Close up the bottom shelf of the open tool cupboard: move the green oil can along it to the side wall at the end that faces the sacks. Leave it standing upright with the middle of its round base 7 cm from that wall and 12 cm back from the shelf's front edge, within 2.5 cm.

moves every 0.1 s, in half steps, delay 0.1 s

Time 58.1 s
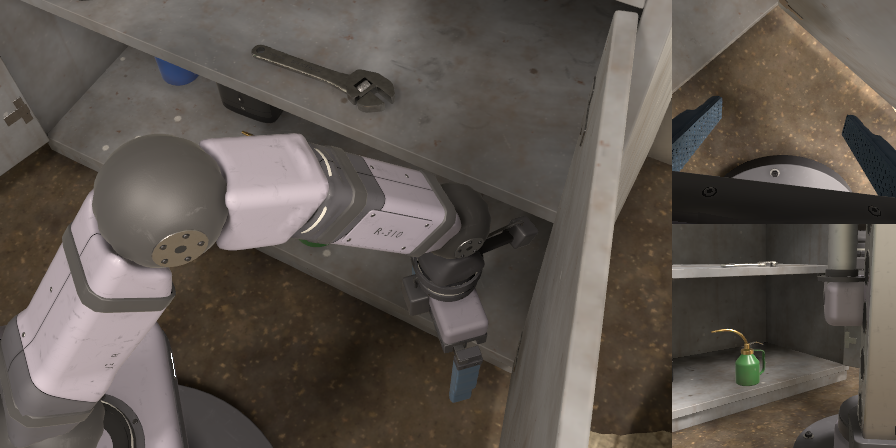C557 R518736357500600500525500403128e464617334

hold
R498504506500498498500
R497512514502496494500
R493524526506490490500
R492538540507484484500
R486548553509480480500
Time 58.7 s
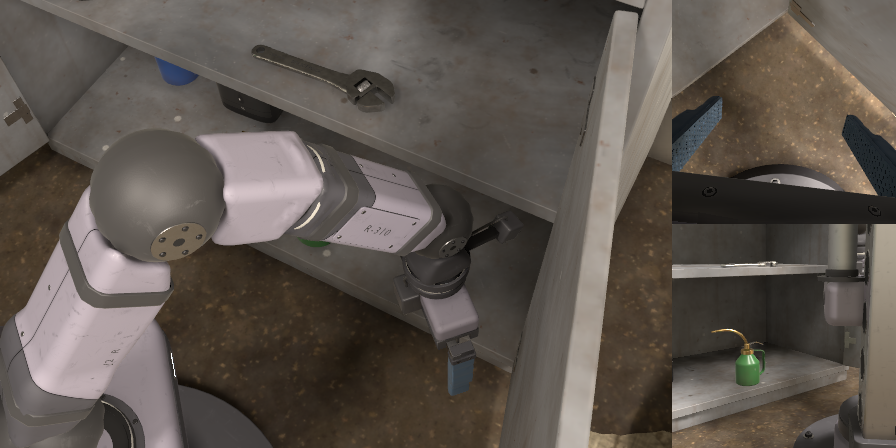C557 R517740361505600502530501405128e463617335

R481554557511478477500
R477554557513476477500
R475552555515476477500
R470548553515476477500
R468546554515478479500
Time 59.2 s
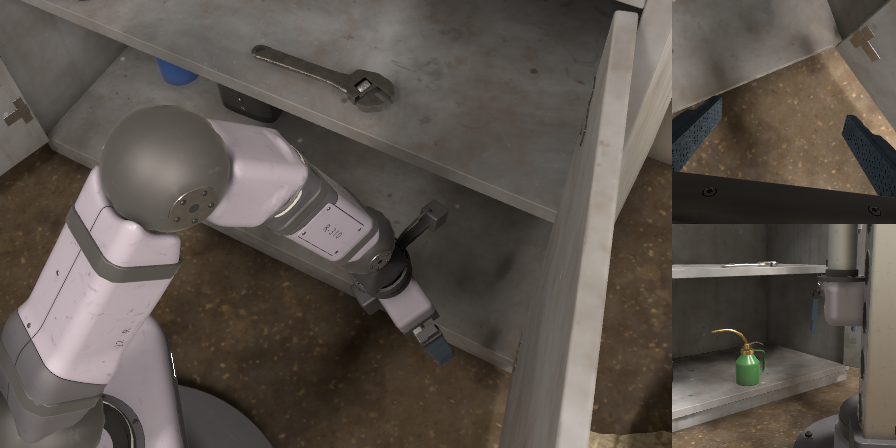C557 R511755377524596516551502414128e463619343

R465542556517478481500
R459540558517476481500
R457534556519474481500
R455530554519476483500
R453526554521476483500
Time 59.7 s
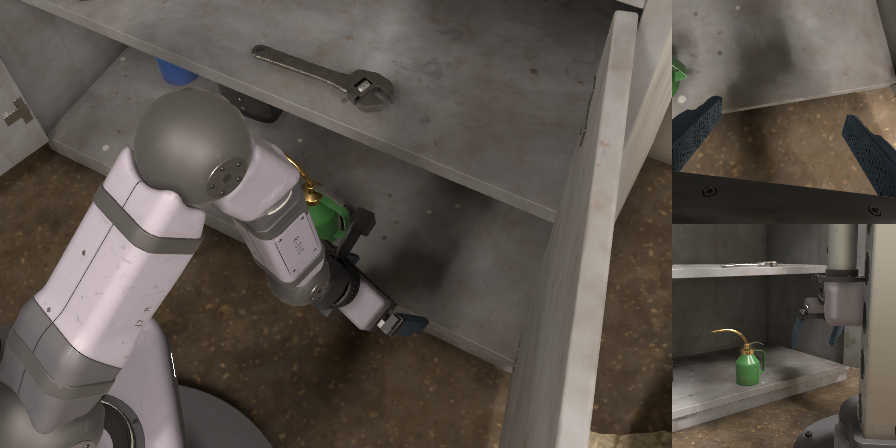C557 R501766391535586537569503428128e465628354

R452524552521476483500
R452520550521476485500
R450516552521476485500
R450512550521478483500
R448510548523478483500
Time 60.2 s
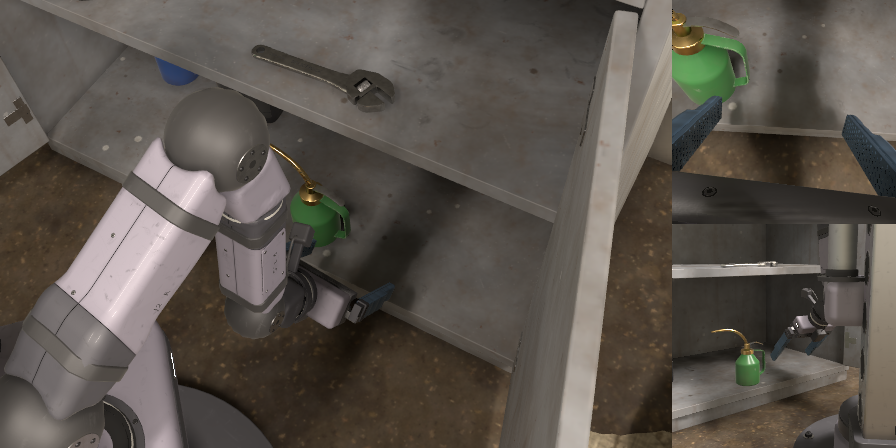C557 R487772406536572560584503446128e466643367

R452508544521480485500
R456504538519482487500
R465502528516486489500
R477502517510490494500
R488500509
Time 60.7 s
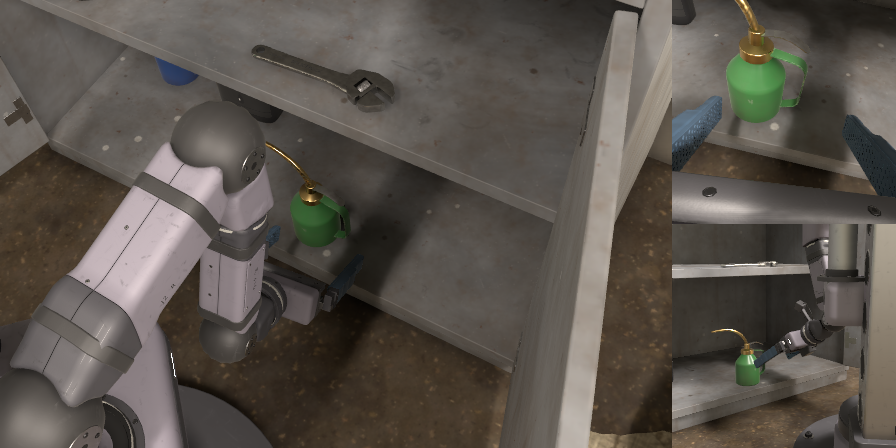C557 R476773416533556576592500460128e463659377

R496500502502498500500
hold
hold
R500500504
R501506514
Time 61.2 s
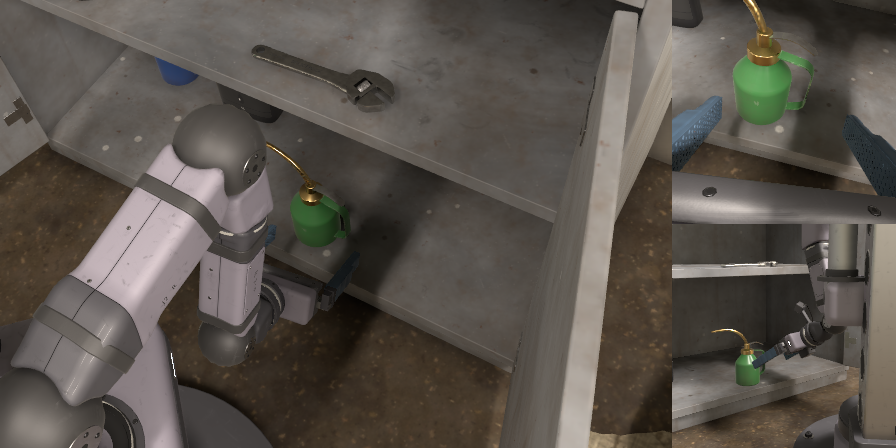C557 R475773416532555577592500461128e463660378

R501514528
R502524548
R507528564
R511530570
R515528567
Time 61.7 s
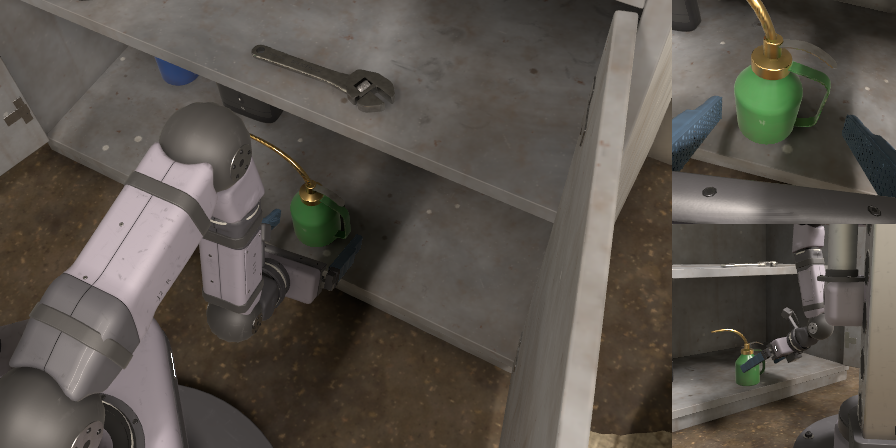C557 R476779428532554577592500461128e458663381

R515522557
R514516543
R509510530
R507506518
hold
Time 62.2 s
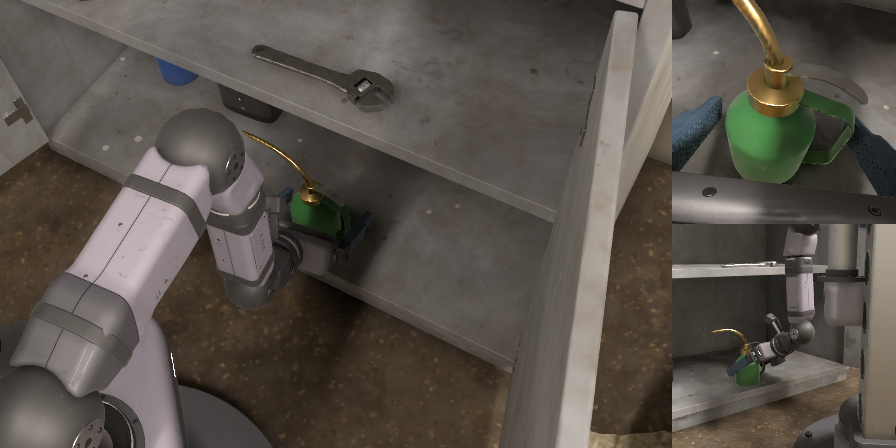C557 R480783441532554577592500461128e456668383

hold
R500500500
hold
R500500500500500500460
R500500500500500500460
R500500500500500500475
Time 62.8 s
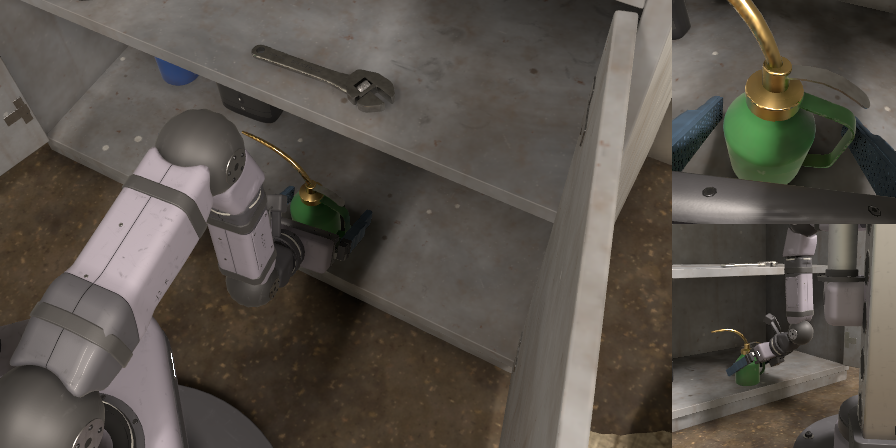C557 R480784441532555577592500461111e456668383

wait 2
R500496500
R500492500
R504486500
R508482498
R510484498
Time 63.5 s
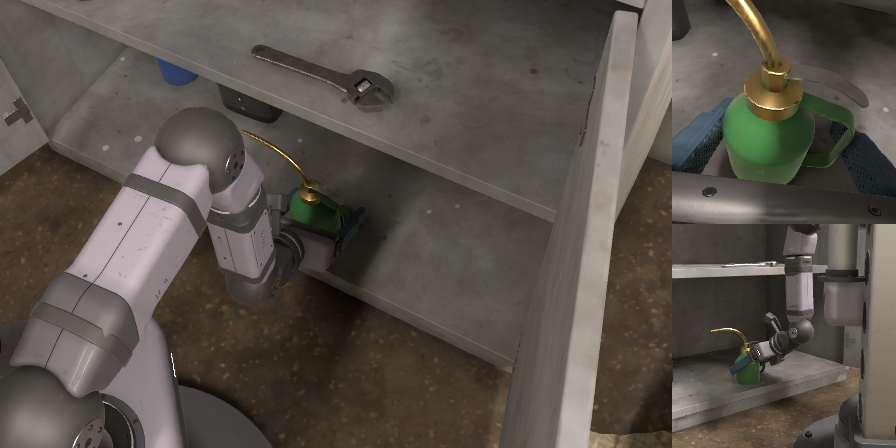C557 R481783441532555577592500461102e456667383

R512488495
R508494498
R502496500
hold
hold
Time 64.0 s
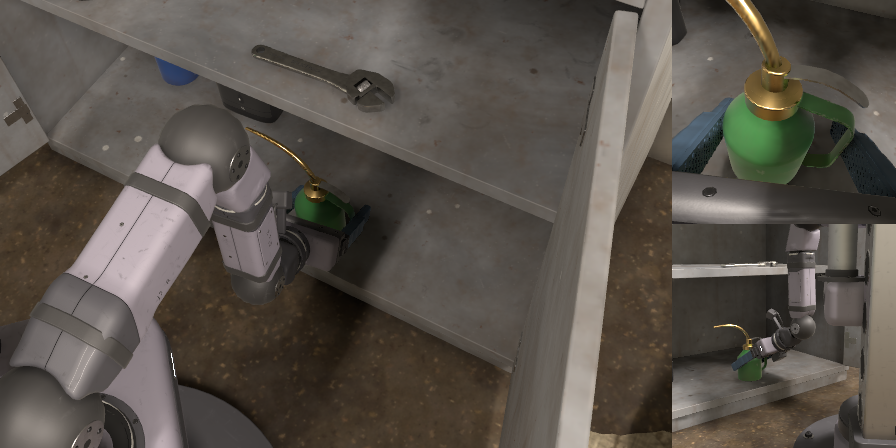C557 R483781440532555577592500461102e457665382

R510498496500506500500
R524498491500512500500
R543498484502520500500
R561498475502528500500
R571498471500534500500
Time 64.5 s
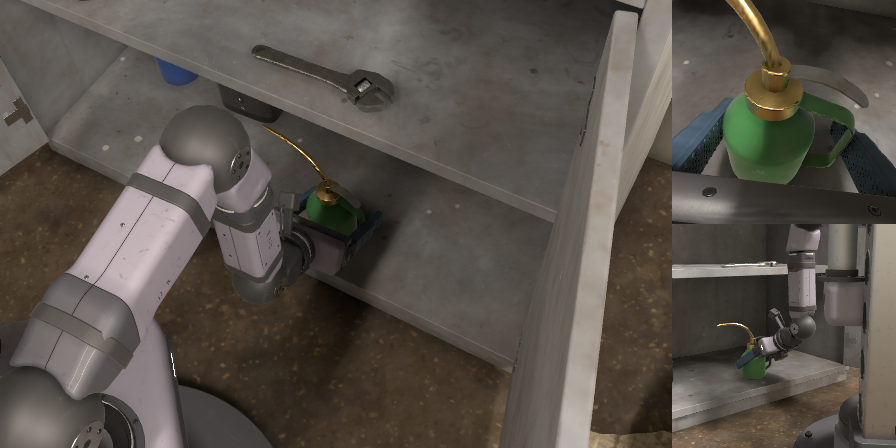C557 R490780438541554573587500451102e458665382

R575498468500536500500
R575498468500536500500
R573498467500538500500
R571498467500538500500
R571498469500536500500
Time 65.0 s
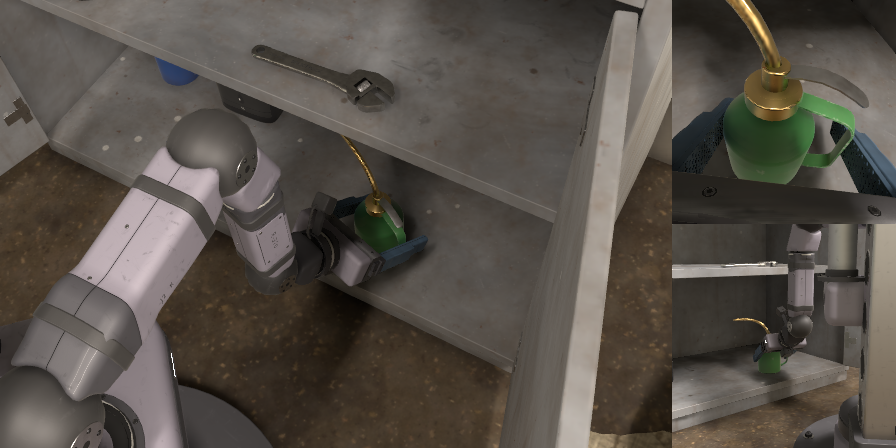C557 R510780429563554555566500424102e459666381

R573500469500536502500
R573498467500538500500
R571498467500538500500
R569498469500536500500
R569498469500536500500
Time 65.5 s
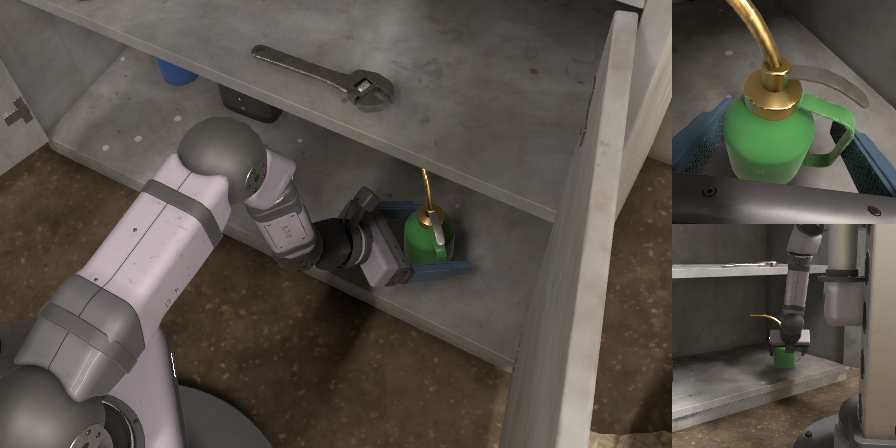C557 R529781420578555530535500407102e462668380

R571496469500536500500
R569496469500536500500
R567498469500536500500
R567498469502536500500
R565500471502534500500
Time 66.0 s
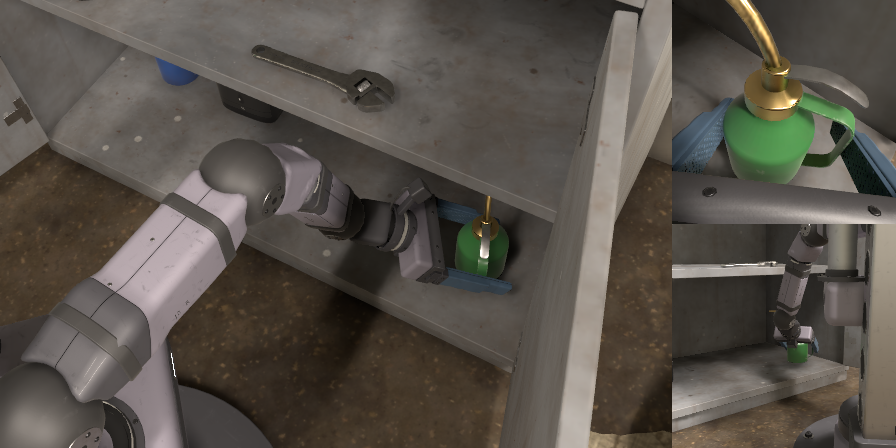C557 R548781411584555501502499400102e465675378

R557506475500530498500
R543512482500524498500
R526514491502514500500
R512510497
R504506502
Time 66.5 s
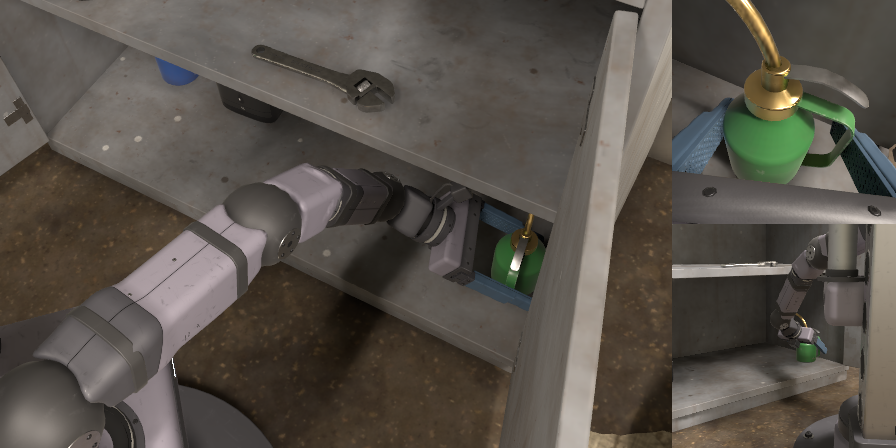C557 R560784405582555483479500402102e468690375

R500504502
R498504502500500500500
hold
hold
hold
R500502500500500500510
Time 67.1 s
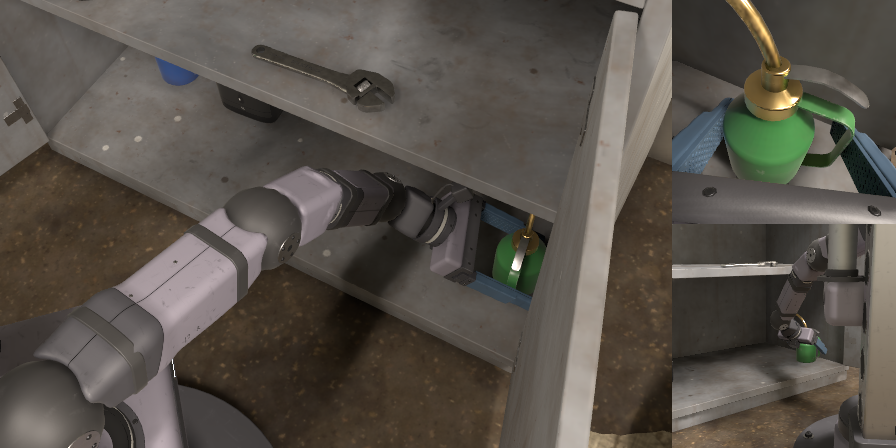C557 R560784406582555483480500402102e468692375

R500500500500500500515
hold
R498498500
R488498501
R472494505
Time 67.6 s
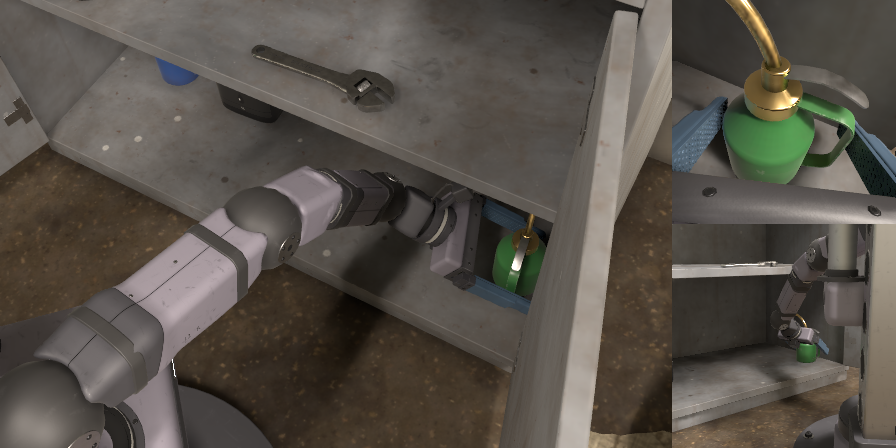C557 R560784406582555483480500402117e468692375

R448488508
R428482511
R416478510
R412474508
R416470504
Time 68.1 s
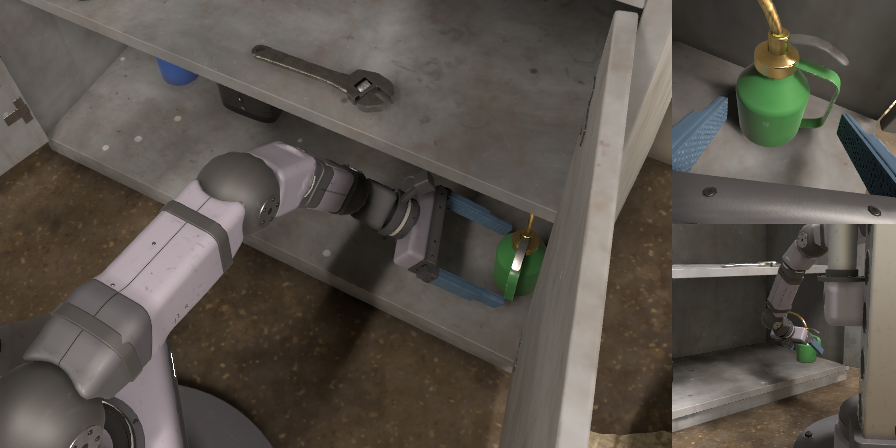C557 R545780408582554483480500402117e462681380

R424470502
R444478501
R464488500
R484494499
hold
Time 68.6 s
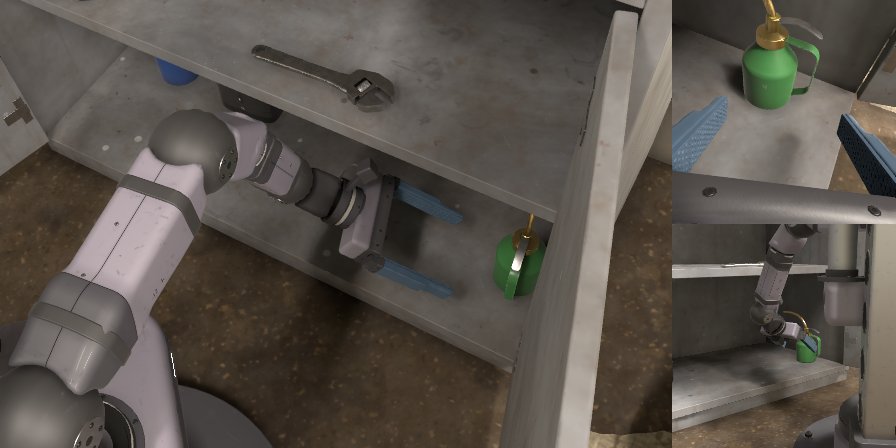C557 R527774409582554483480500402117e453669385

hold
hold
hold
hold
hold
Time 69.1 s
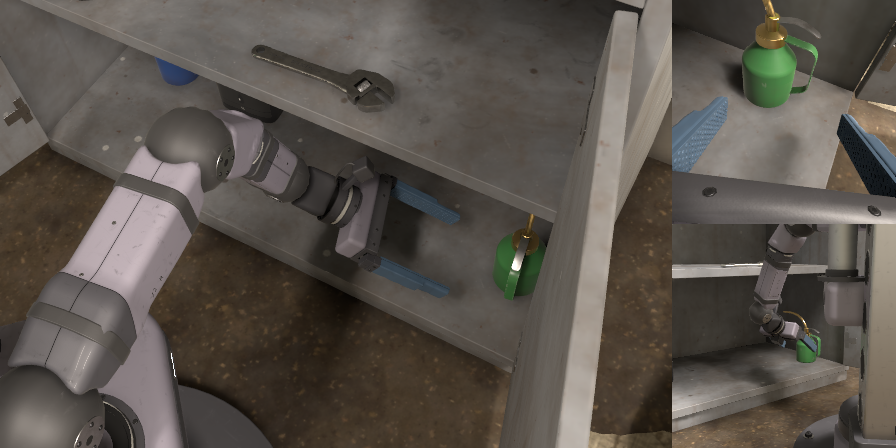C557 R527773409582554483480500402117e453669385

hold
hold
hold
hold
hold
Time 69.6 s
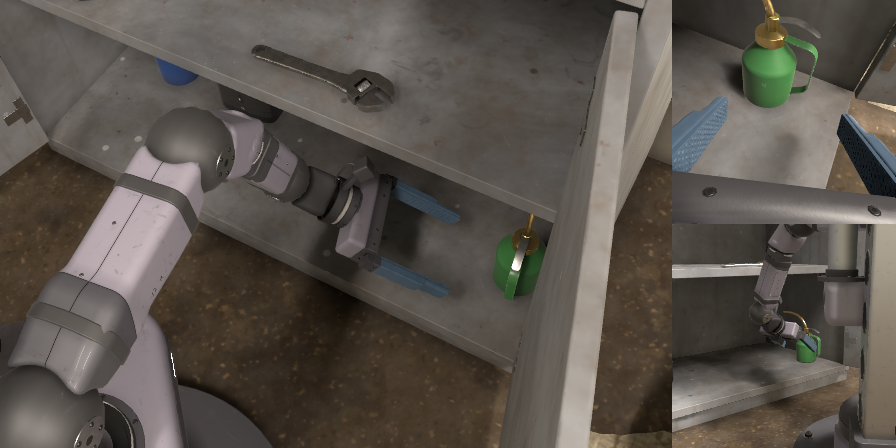C557 R527773409582554483480500402117e453669385

done
